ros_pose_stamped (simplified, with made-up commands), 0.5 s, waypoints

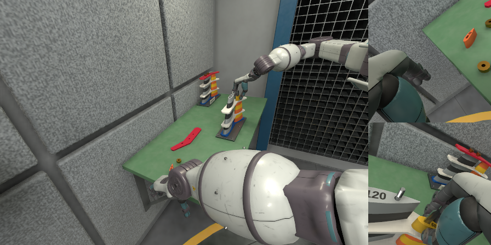R 499 -586 1005, 6 -4 -100, 57 -82 6, 8, tips 21 45 152, 33 74 154, 9 73 153. L 899 95 863, -1 0 -100, -83 56 1, 119, tips 21 14 152, 34 -128 154, 9 -130 155. Base. Camera 787 480 1422, 8 -87 -49, -100 -5 -8
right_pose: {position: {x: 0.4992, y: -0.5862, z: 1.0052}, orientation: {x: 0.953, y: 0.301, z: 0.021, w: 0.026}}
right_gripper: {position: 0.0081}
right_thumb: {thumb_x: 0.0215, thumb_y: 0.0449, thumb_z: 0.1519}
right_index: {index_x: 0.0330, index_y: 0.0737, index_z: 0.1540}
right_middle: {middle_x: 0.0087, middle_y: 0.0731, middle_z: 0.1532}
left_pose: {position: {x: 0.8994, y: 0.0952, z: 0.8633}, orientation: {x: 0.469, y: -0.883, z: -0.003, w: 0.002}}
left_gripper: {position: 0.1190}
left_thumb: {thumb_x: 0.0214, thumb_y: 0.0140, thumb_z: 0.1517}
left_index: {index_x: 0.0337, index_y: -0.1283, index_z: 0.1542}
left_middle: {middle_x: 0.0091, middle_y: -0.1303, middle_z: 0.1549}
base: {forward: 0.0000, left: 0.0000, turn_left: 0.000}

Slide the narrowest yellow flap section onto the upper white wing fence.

right_pose: {position: {x: 0.4990, y: -0.5864, z: 1.0042}, orientation: {x: 0.954, y: 0.298, z: 0.021, w: 0.026}}
right_gripper: {position: 0.0200}
right_thumb: {thumb_x: 0.0214, thumb_y: 0.0366, thumb_z: 0.1521}
right_index: {index_x: 0.0323, index_y: 0.0819, index_z: 0.1544}
right_middle: {middle_x: 0.0088, middle_y: 0.0808, middle_z: 0.1535}
left_pose: {position: {x: 0.8995, y: 0.0951, z: 0.8632}, orientation: {x: 0.470, y: -0.883, z: 0.001, w: -0.002}}
left_thumb: {thumb_x: 0.0219, thumb_y: 0.0142, thumb_z: 0.1523}
left_index: {index_x: 0.0338, index_y: -0.1298, index_z: 0.1540}
left_middle: {middle_x: 0.0090, middle_y: -0.1308, middle_z: 0.1549}
base: {forward: 0.0000, left: -0.0003, turn_left: 0.000}
